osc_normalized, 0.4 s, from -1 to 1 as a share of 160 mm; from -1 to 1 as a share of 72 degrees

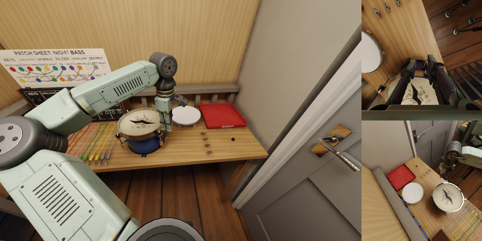R 641 -83 184, 0 -1 -100, -82 58 -1, 26. Head -16 39. Camera 238 -24 532, 75 -21 -63, -28 -96 0

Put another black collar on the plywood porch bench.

[0.016, 0.198, 0.009, 0.002, -0.004, 0.022, 0.56, 0.000, 0.000]
